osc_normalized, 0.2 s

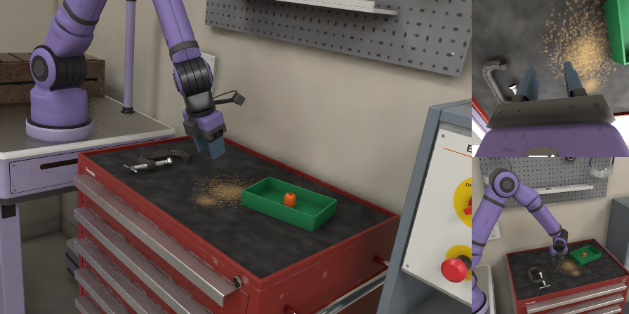R 749 85 1046, 2 36 -93, 100 -3 1, 45. Camera 1556 -623 1418, -67 66 -34, 67 73 11

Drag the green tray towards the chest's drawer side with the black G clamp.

[-0.287, -0.074, -0.004, 0.002, -0.001, 0.013, -0.05]
